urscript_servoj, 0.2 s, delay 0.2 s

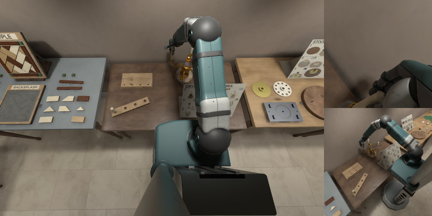R joints -7 58 78 9 -5, 738 94 252, -3 -5 -100, 98 18 -4, 14, tips 15 31 124, 24 60 125, 6 60 125. Torso joints 823. Base. Head 0 69. Camera -4 173 988, 36 0 -93, 0 -100 0
servoj([-0.1196, 1.0108, 1.3666, 0.1560, -0.0801])
rq_move(218)
set_thumb([0.015, 0.031, 0.124])
set_index([0.024, 0.060, 0.125])
set_middle([0.006, 0.060, 0.125])
set_torso([0.823])
set_base([0.000, 0.000, 0.0000])
set_head([-0.0004, 1.1998])

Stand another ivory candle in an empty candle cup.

servoj([-0.1193, 1.0495, 1.3534, 0.1335, -0.0872])
rq_move(255)
set_thumb([0.016, 0.044, 0.120])
set_index([0.023, 0.056, 0.124])
set_middle([0.006, 0.051, 0.121])
set_base([0.000, 0.000, -0.0001])
set_head([-0.0004, 1.1980])
